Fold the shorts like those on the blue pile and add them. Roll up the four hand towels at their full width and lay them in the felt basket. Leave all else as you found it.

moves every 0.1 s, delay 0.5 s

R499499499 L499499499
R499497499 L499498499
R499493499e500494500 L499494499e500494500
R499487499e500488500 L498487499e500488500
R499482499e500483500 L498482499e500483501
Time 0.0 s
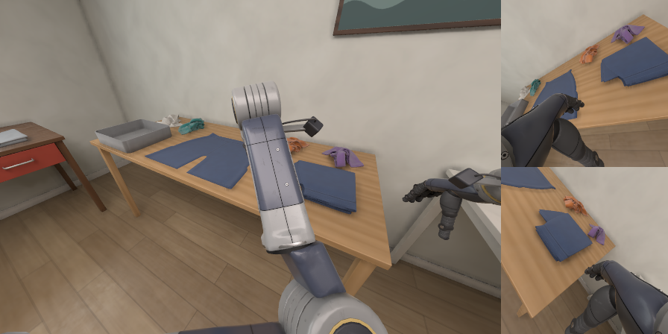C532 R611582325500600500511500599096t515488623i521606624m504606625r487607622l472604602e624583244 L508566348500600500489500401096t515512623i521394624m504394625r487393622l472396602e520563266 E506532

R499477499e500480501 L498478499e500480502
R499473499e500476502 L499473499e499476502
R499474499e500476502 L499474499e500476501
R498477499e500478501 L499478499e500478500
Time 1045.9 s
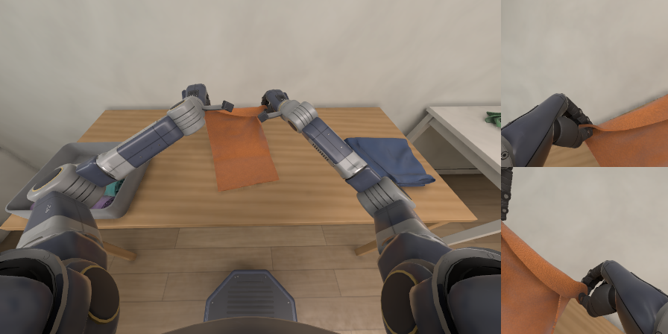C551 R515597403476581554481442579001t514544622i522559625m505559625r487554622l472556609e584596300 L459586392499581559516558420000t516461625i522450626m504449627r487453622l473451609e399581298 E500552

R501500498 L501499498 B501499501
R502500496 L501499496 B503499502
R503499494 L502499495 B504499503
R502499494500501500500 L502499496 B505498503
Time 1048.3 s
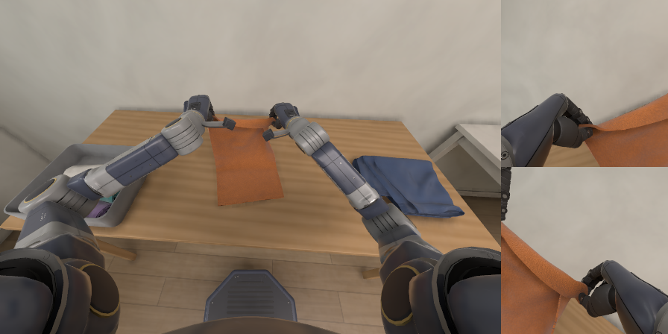C551 R522597382481580556488441580001t514544622i522559625m505559625r487554622l472556609e588608286 L465587376504580559510559420000t516461625i522450626m504449627r487453622l473451609e396584294 E500552

R504499482 L503499486 B514494509
R504499484500502500500 L503499487500502500500 B514495509
R503499484e501503493 L503499488 B513495509
R502499485499501500500e502502493 L502499488499501500500 B513495509
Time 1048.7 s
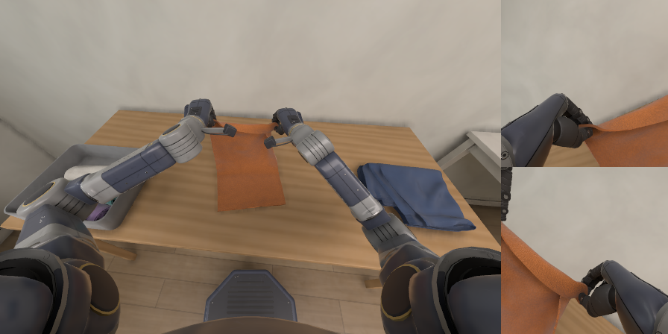C551 R523597375482580557491441580001t514544622i522559625m505559625r487554622l472556609e588612281 L467587371506580559507559419000t516461625i522450626m504449627r487453622l473451609e395584292 E500552

R503500486499501500500e499504493 L503500489499501500500 B512495508
R503500487500502500500e498505493 L503500489500502500500 B511496507
R502500488 L502499490 B510496506
R501499488500501499500 L501498491500501500500 B510496506
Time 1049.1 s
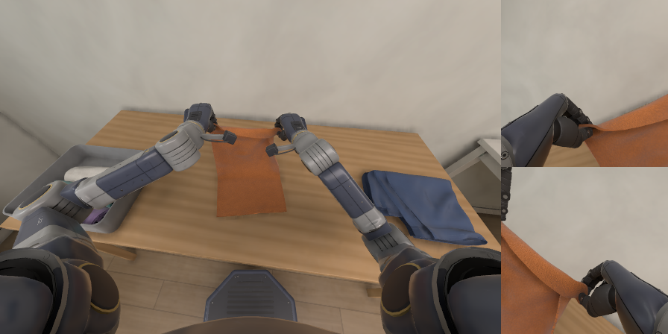C551 R525598368484580558493441580001t514544622i522559625m505559625r487554622l472556609e587615276 L468587365508580559505559419000t516461625i522450626m504449627r487453622l473451609e393585290 E500552

R502499489 L501499492500501500500 B509496506
R502500491500501500500 L502500493 B507497505
R501500492 L501500493500501500500 B506498504
R501499493500501500500 L501499493 B505498503
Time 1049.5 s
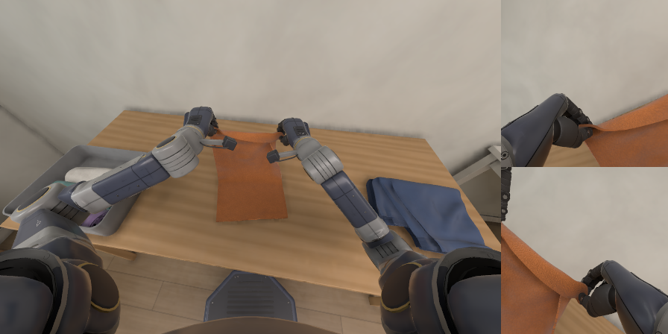C551 R526598362485581557495442581001t514544622i522559625m505559625r487554622l472556609e588617273 L469587361509581558503558419000t516461625i522450626m504449627r487453622l473451609e393586290 E500552

R501499494 L500499495 B504498503
R501499496 L501499497e499496501 B503499502
B502500501
hold
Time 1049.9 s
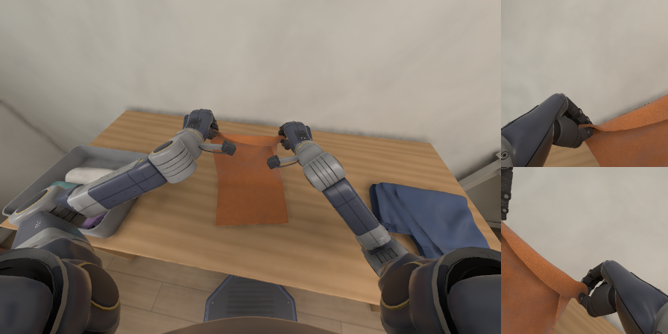C551 R527598358486581558496441581001t514544622i522559625m505559625r487554622l472556609e587619270 L470587357510581558502558419000t516461625i522450626m504449627r487453622l473451609e393586288 E500552

hold
hold
hold
hold
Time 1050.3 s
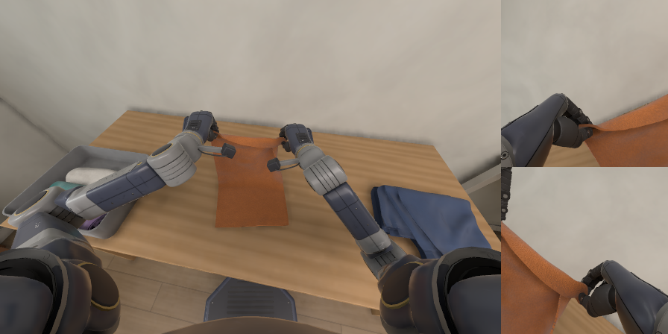C551 R527598356487581558497441581001t514544622i522559625m505559625r487554622l472556609e586620268 L471587356510581558501558419000t516461625i522450626m504449627r487453622l473451609e392586288 E500552

hold
Re506496503
Re517487508
Re525478511
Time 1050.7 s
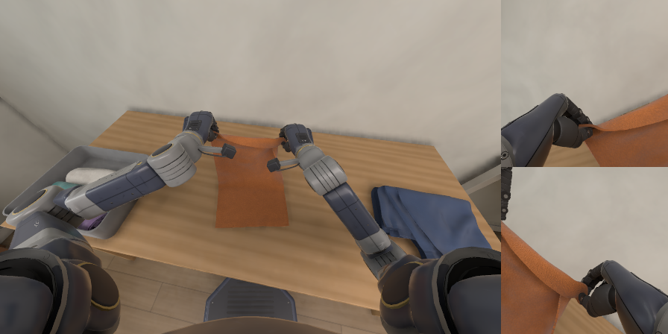C551 R527598356487581558496441581001t514544622i522559625m505559625r487554622l472556609e586620268 L471587356510581558501558419000t516461625i522450626m504449627r487453622l473451609e392586288 E500552

Re527474512
Re526471513
Re524469514
Re522468514
Re520466514
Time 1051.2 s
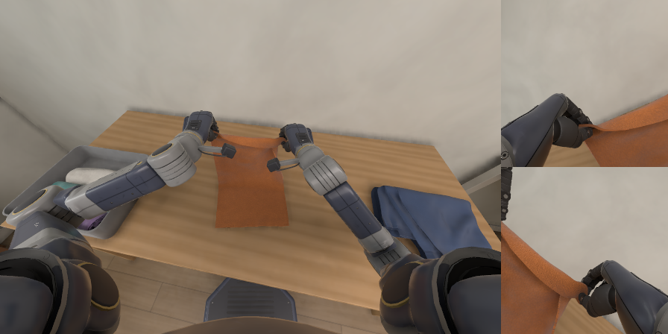C551 R527597356487581558496441581001t514544622i522559625m505559625r487554622l472556609e590617270 L471587356510581558501558419000t516461625i522450626m504449627r487453622l473451609e392586289 E500552

Re518464513
Re515463512
Re509474509
R500499499
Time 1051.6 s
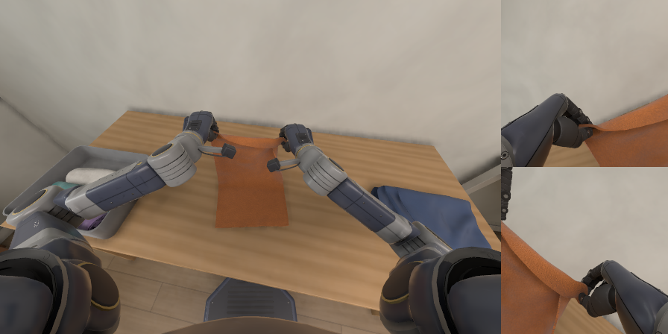C551 R527598356487581558496441581001t514544622i522559625m505559625r487554622l472556609e601605275 L471587356510581558501558419000t516461625i522450626m504449627r487453622l473451609e392586288 E500552

hold
hold
hold
R500506505 L500506505
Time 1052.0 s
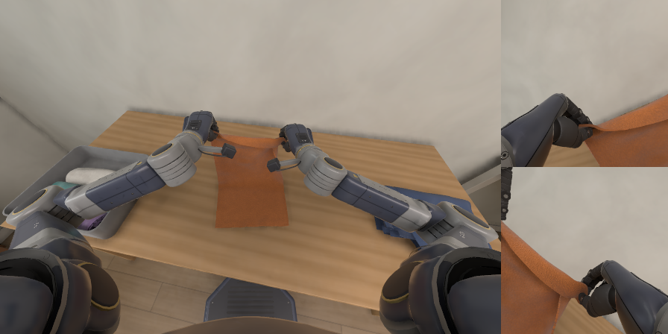C551 R527598356487581558497441581001t514544622i522559625m505559625r487554622l472556609e609590281 L471587356510581558501558419000t516461625i522450626m504449627r487453622l473451609e392586288 E500552

R500512511 L500512511
R500515514 L500514514
R500515514 L499514514
R500514513e496505501 L500514513
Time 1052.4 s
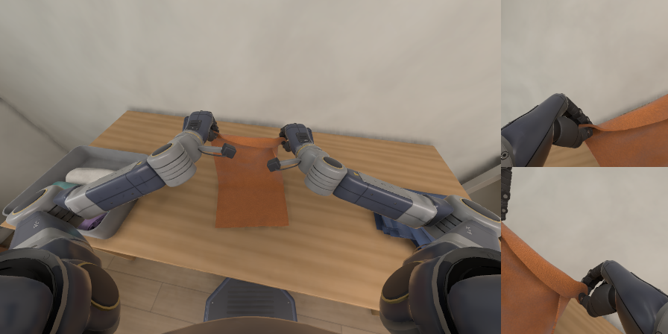C551 R527598356487581558496442581001t514544622i522559625m505559625r487554622l472556609e610587282 L471587356510581558501558419000t516461625i522450626m504449627r487453622l473451609e392586288 E500552

R500514513e496504502 L500513513
R500514513e495505503 L500514513
R500514513e494506503 L499514514
R500514514e494506503 L499514514500501500500
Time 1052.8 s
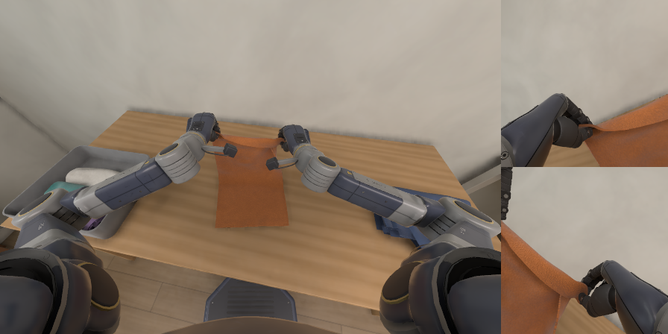C551 R527603361487581557496442581001t514544622i522559625m505559625r487554622l472556609e608589282 L471592361510581558501558419000t516461625i522450626m504449627r487453622l473451609e393588288 E500552

R500514514500501500500e493506503 L500514513
R500514513e493506504 L500514513
R500514513e494505503 L500514513
R500514513e494505504 L499514513
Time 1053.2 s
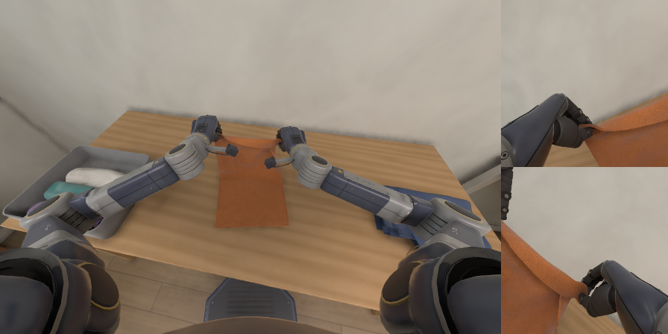C551 R527609367487581557496442581001t514544622i522559625m505559625r487554622l472556609e607592282 L471598367510581558501558419000t516461625i522450626m504449627r487453622l473451609e394591287 E500552

R500513513e494505504 L500513513
R500513512e493505504 L500514513
R500512512e493504504 L500514513
R500512513e493504504 L500514512
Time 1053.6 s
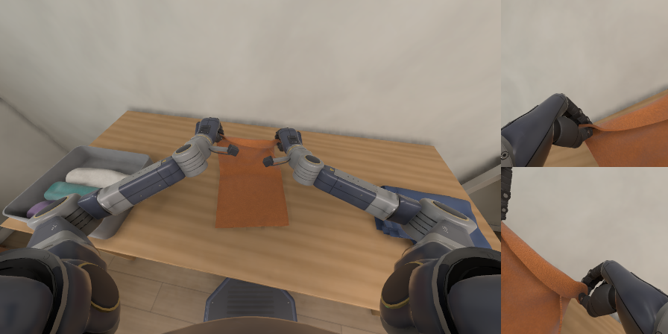C551 R527616374488581557497442581001t514544622i522559625m505559625r487554622l472556609e604594284 L471605374511581558500558419000t516461625i522450626m504449627r487453622l473451609e395593287 E500552

R500512513e492505504 L500513512
R501512513e492505504 L499514513
R500513512e492504505 L499514513
R500513513e492504505 L500513512
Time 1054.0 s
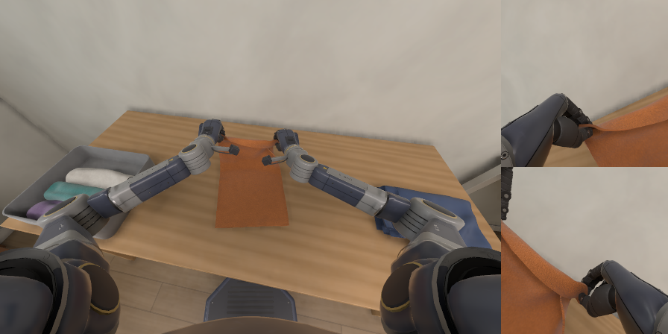C551 R527623380488581557497442581001t514544622i522559625m505559625r487554622l472556609e601596285 L471612380511581558500558419000t516461625i522450626m504449627r487453622l473451609e397595288 E500552

R501512513e491504505 L500513512
R500511511501500500500e491505505 L500515512
R500511510e491505504 L500516512501500500500
R500511510501500501500e491505504 L500517512
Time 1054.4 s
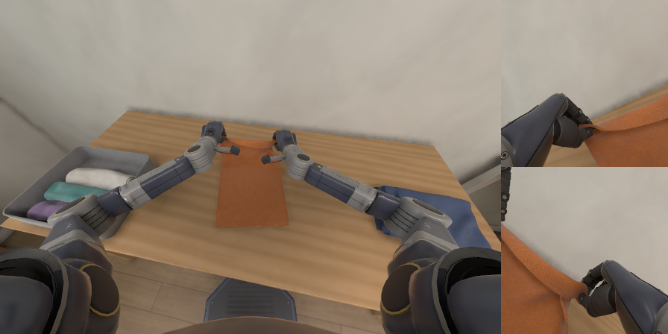C551 R527629386487581557497442581001t514544622i522559625m505559625r487554622l472556609e598598287 L471618386511581558500558419000t516461625i522450626m504449627r487453622l473451609e400597289 E500552

R500510511 L500517512501500500500
R500510511501500500500 L500517512
R500509509 L500515511501500500500e511504505
R500506504501501500500 L500509507e507502503
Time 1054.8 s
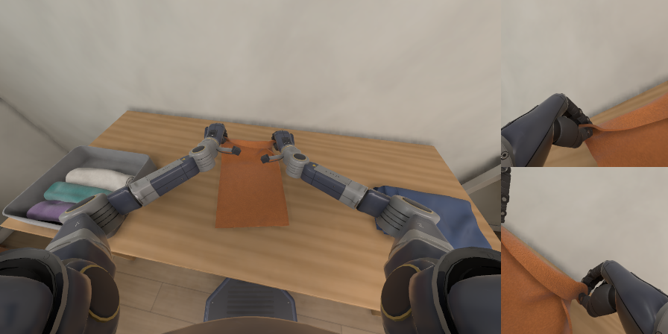C551 R527633391487581558497442581001t514544622i522559625m505559625r487554622l472556609e595600289 L471624392511581558500558419000t516461625i522450626m504449627r487453622l473451609e403599291 E500552

Le503501502
R500498499
hold
hold
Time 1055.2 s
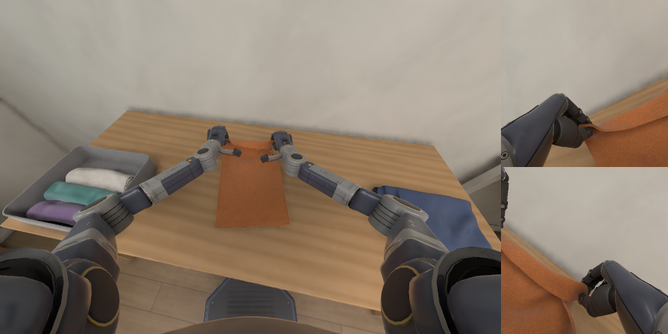C551 R527639397487580558497441581001t514544622i522559625m505559625r487554622l472556609e591602290 L471633398511580559500559419000t516461625i522450626m504449627r487453622l473451609e408602292 E500552

hold
hold
L500499500
hold
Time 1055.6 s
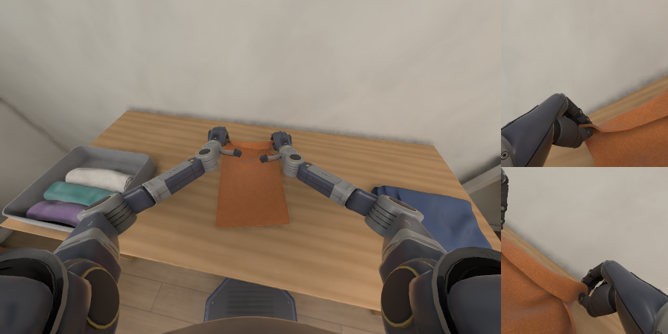C551 R527640398488580559498440580000t514544622i522559625m505559625r487554622l472556609e589603291 L471634400511580559500559420000t516461625i522450626m504449627r487453622l473451609e409602292 E500552

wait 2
R501503502 L500506499503499500500
R501507504 L499513498506499500500
R501509505 L500516498506500499500
R502509505 L499515498506499499500e511515490
R502509503502500500500 L500516495505499500500
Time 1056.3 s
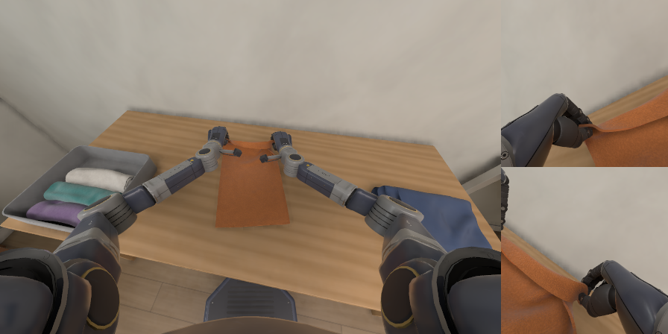C551 R527640398488580559498440580000t514544622i522559625m505559625r487554622l472556609e589603291 L471634400511580559500559420000t516461625i522450626m504449627r487453622l473451609e409602293 E500552

R502509502 L500516492505500500500
R501507500501500501500 L500513490504500500500
R501505499 L499510491
R501503499 L499505494501499500500
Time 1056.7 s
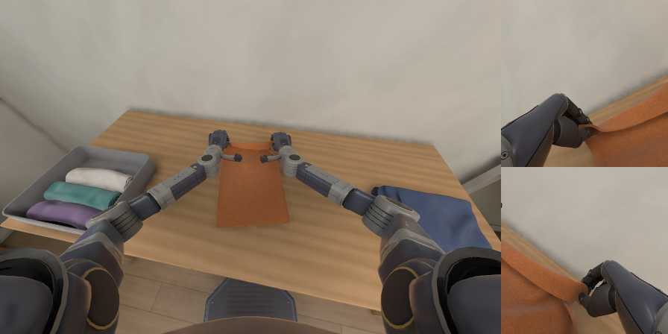C551 R528643400488580559498440580001t514544622i522559625m505559625r487554622l472556609e587604291 L471639400511576564501564424000t516461625i522450626m504449627r487453622l473451609e412608289 E500552

hold
hold
hold
R500498499500503500500t503514495i499490497m500494498
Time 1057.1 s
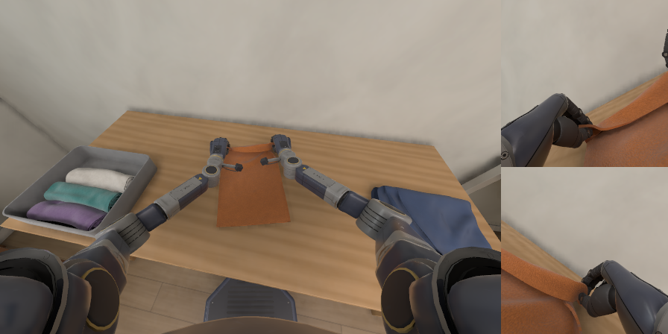C551 R528647401487579560498439579000t514544622i522559625m505559625r487554622l472556609e585607290 L471646397511571569502570428000t516461625i522450626m504449627r487453622l473451609e416615283 E500552

R499497499498505500500t503512496i499491497
R499497500495504499500t502507498i499493498m499496499r500501500l500501500
R500497501493501499500t501498500i499497499m499498499r500504500l500504500
R500497500492499500500t501491502i499499500m499500500r500506500l500506500
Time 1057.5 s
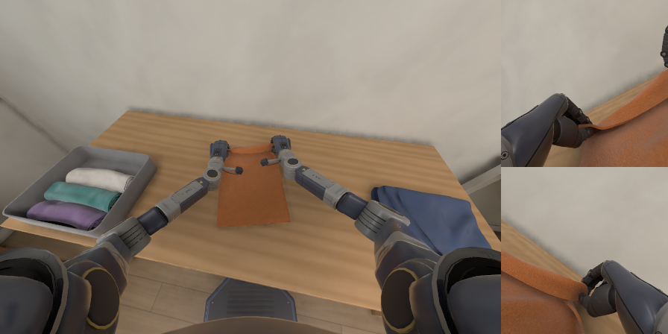C551 R528648401487579560498439579000t514544622i522559625m505559625r487554622l472556609e584608289 L471647396510571570502570429000t516461625i522450626m504449627r487453622l473451609e416616282 E500552

R500498500491499500500t501489502i500502500m500503500r500507500l500507500
R501498500489499499500t501489502e505473519
R500498500488499499500t500492501i500504500m500504500r500504500l500504500
R500497500489499499500t500496500m500503500r500503500
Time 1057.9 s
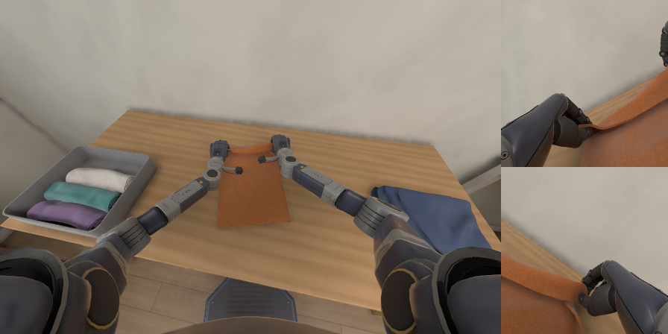C551 R528647401491582557502443582002t514543622i521560625m504559626r487555622l472557609e584606292 L471647396510571570502570429000t516461625i522450626m504449627r487453622l473451609e416616282 E500552

R499497500489499500500t500498500i500503500m500503500r500504500l500503500
R499496500489499500500t500498500i500503500m500503500l500503500
R500495500488499499500t500497500i500504500m500504500r500504500l500504500
R500495501488499499500t500496500i500504500m500504500r500504500l500504500e492473515
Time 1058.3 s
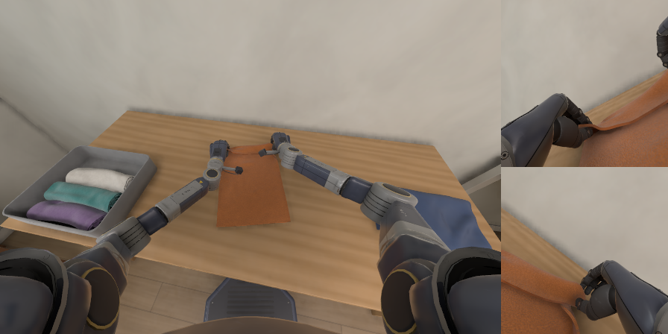C551 R528647401490589544500456590015t515531625i521561625m504562625r487562621l472564609e586598298 L471647396510571570502570429000t516461625i522450626m504449627r487453622l473451609e416616282 E500552

R499493501490499500500e492478512
R500491500491499500500i500502500m500502500r500502500l500502500e493483509
R500489500493499500500t500498500i500502500m500502500r500502500l500502500
R500488501494500500500t500499500r500501500
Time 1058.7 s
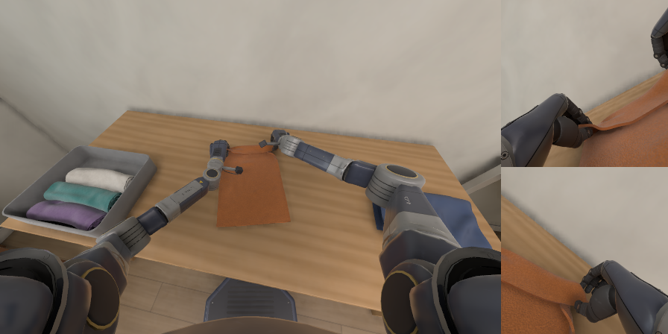C551 R528646401490595528498472596022t515528625i521565625m504565625r487566621l472568609e586587304 L471647396510571570502570429000t516461625i522450626m504449627r487453622l473451609e416616282 E500552

R499488500494500500500
R499492500
hold
hold
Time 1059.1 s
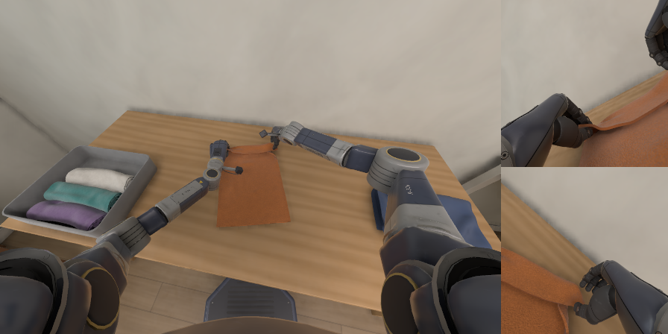C551 R528644402491599513497486599029t515525625i521569625m504569625r487570622l472571609e583577309 L471647396510571570502570429000t516461625i522450626m504449627r487453622l473451609e416616282 E500552

R502502495506499498500t500497500i500502500m500502500r500502500l500503500
R504504492511498497500
R504505490513498498500t500498500r500502500
R504504490514497498500e514514488
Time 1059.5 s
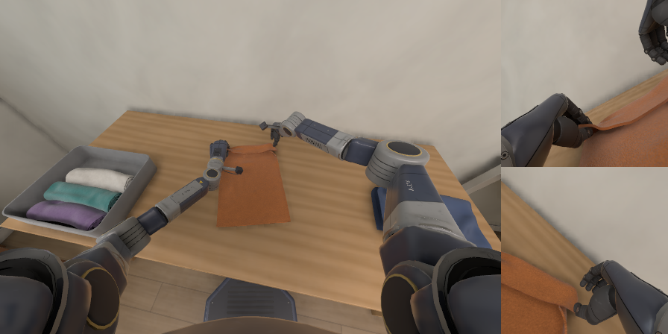C551 R528640402491599507496493600031t515524625i521570625m504570625r487571622l472572609e582574311 L471647396510571570502570429000t516461625i522450626m504449627r487453622l473451609e416616282 E500552

R503505490514497497500e512519486
R503506492514497498500e510527483
R502508494515497500500e506535480
R501510496515497501500e502540476
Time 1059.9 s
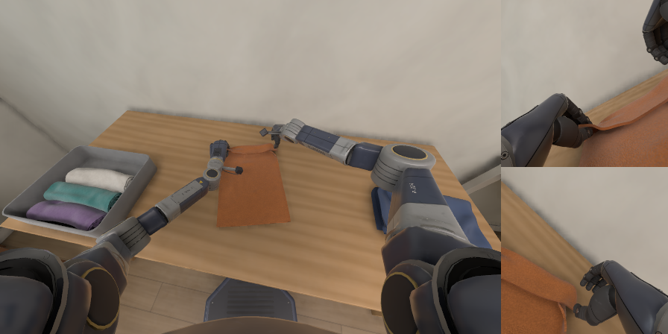C551 R529641401493598518494482598035t515522625i521572625m504572626r487572622l472575609e585575309 L471647396510571570502570429000t516461625i522450626m504449627r487453622l473451609e416616282 E500552

R500512496515497502500e496545473
R501512498514497502500e491544472
R500508505509498501500e488527486
R498504513
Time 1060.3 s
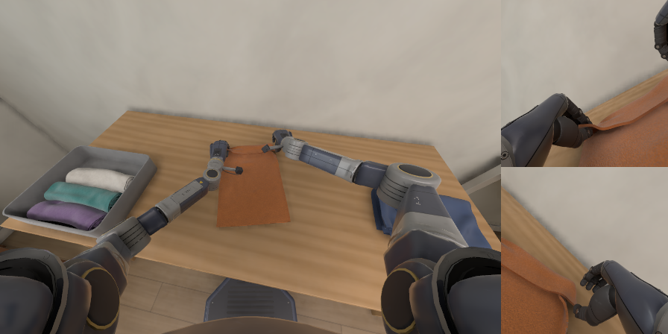C551 R531644398495592538489462592036t515522625i521572625m504572626r487573622l472575609e591584302 L471647396510571570502570429000t516461625i522450626m504449627r487453622l473451609e416616282 E500552

R496501517
R496500516
R497499510t500498500
hold
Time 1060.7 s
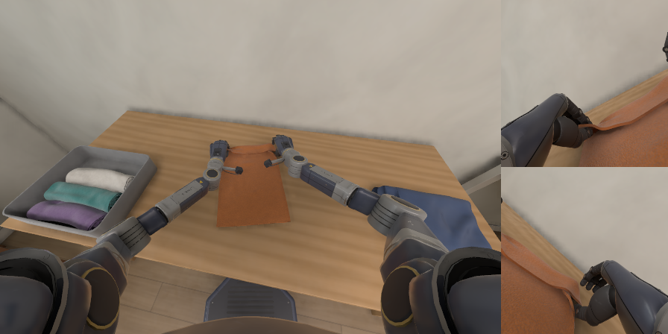C551 R531648398490583555487444582036t515522625i521572625m504572626r487573622l472575609e590602291 L471647396510571570502570429000t516461625i522450626m504449627r487453622l473451609e416616282 E500552

Rt500497500
hold
Rt500502500i500496500m500496500r500496500l501496500
R501501499498500500500t501506499i500497499m500498499r500494500l500494500
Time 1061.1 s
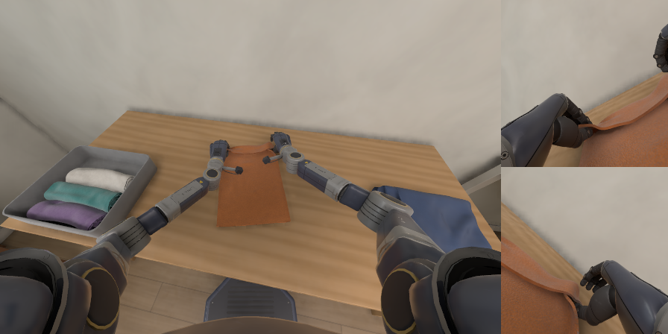C551 R529649404490582556486443581034t515523624i521572625m504572626r487573622l472575609e585603294 L471647396510571570502570429000t516461625i522450626m504449627r487453622l473451609e416616282 E500552

R502502499497500499500t501514497i500493499m500496499l500494500
R502501499498500499500t502522494i500490498m501494498r500495500l500495500
R500501498t502520494i500490498
R500501496t499493503i500502501m500499501r500497500l500497500
R501501495t498490505i500501502m500498502r500495500l500495500
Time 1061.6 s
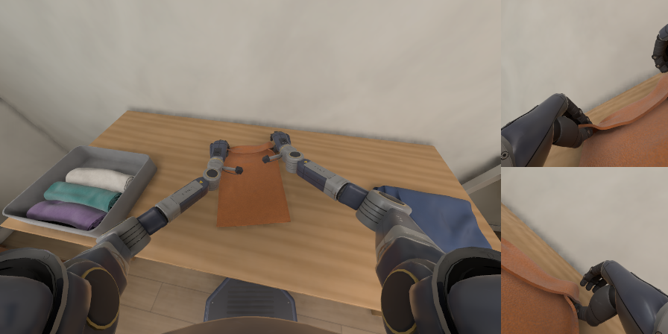C551 R529649405490582556486443581032t515523624i521570625m504570626r487571622l472573609e584603295 L471647396510571570502570429000t516461625i522450626m504449627r487453622l473451609e416616282 E500552

R501501495t498491505r500495500l500495500
R500501495t500500501i500497500m500495500r500495500l500495500
Rt500503501i500495500m500494500r500495500l500495500
Rt500503500i500495500m500494499r500495500l500495500
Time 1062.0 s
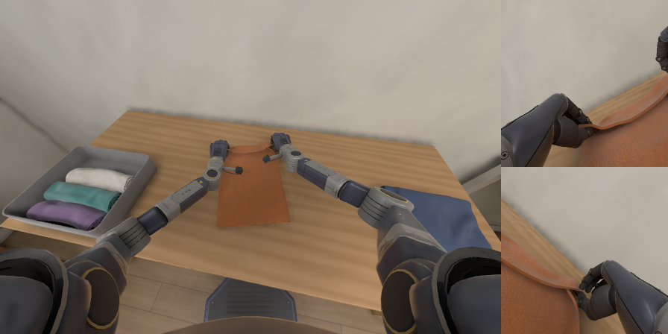C551 R529650405491584554486445583004t517543619i521561623m505564624r487565622l472567609e585601296 L471647396510571570502570429000t516461625i522450626m504449627r487453622l473451609e416616282 E500552

R500500499t500503500m500495500r500495500l500495500
Rt500504500i500495500m500495500r500495500l500494500
Ri500495500m500495500r500495500l501495500
Rt500504500i500495500m500495500r500495500l501494500
